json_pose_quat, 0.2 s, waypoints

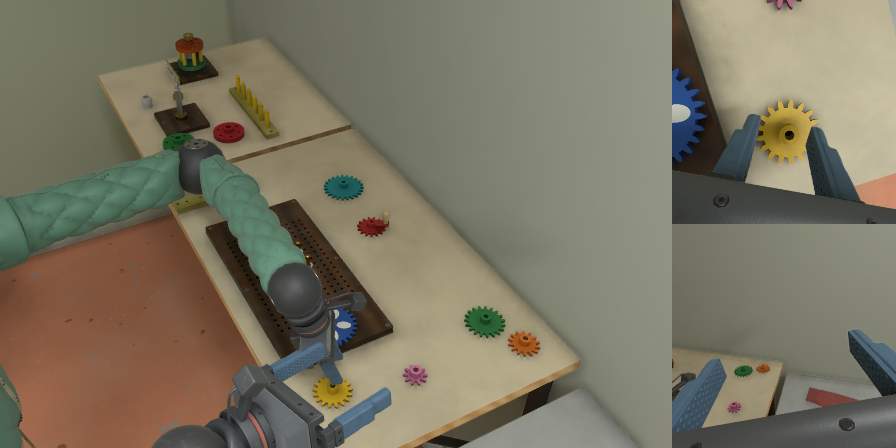R 651 -361 424, 93 37 -7, 37 -90 24, 110. L 732 -73 63, 31 -9 -95, -31 -95 -1, 42. Base. Camera 474 -868 1121, 23 72 -65, 95 -30 1
{"right": {"position": [0.651, -0.361, 0.424], "rotation": [0.043, -0.697, -0.225, -0.680], "gripper": 0.110}, "left": {"position": [0.732, -0.073, 0.063], "rotation": [0.021, 0.974, -0.157, 0.163], "gripper": 0.042}, "base": [0.000, 0.000, 0.000]}

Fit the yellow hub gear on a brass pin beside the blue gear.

{"left": {"position": [0.729, -0.085, 0.057], "rotation": [0.026, 0.973, -0.161, 0.163]}}
